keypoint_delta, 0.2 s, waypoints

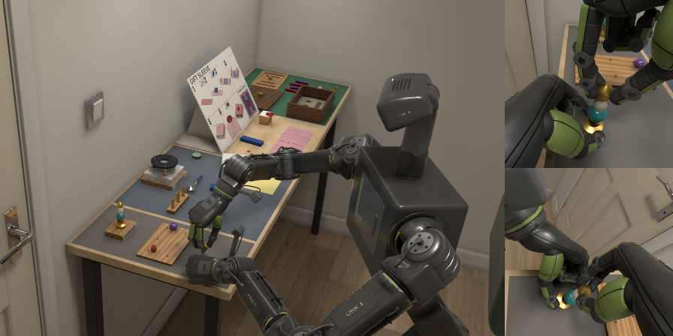R -45 1010 1355, -1 100 -4, -79 -3 -61, 9, tips 15 34 124, 24 58 126, 6 59 125, -10 42 56, -22 42 51. L -46 1081 1349, 5 70 71, 99 3 -10, 13, tips 17 -27 124, 15 -67 125, 6 -45 63, -10 -42 56, -22 -42 51. Base. Camera 1094, 4 49 87, 100 -8 0

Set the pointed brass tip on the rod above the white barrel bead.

R497502495502499492510501520t501511497i498493498m500496498r500500500l501499501 L500502499487499501514500498t498490498i501510497m500501500r500501501l501501501 B500500500
